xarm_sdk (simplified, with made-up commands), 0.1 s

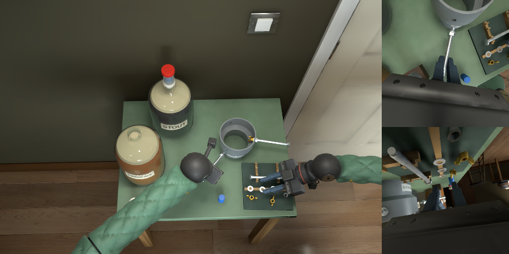R 637 52 61, 6 82 -57, -100 7 0, 29. L 723 223 86, 27 -32 -91, -76 -64 0, 8. Base. Camera 299 372 1297, 44 -8 -90, -19 -98 0
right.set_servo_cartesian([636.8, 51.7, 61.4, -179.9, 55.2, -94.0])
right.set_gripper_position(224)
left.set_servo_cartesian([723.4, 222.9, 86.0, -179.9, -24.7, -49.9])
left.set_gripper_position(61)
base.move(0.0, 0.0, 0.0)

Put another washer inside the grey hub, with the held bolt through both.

right.set_servo_cartesian([636.8, 51.8, 43.1, -180.1, 54.9, -94.2])
left.set_servo_cartesian([728.0, 219.4, 86.3, -180.1, -24.3, -49.8])
left.set_gripper_position(0)
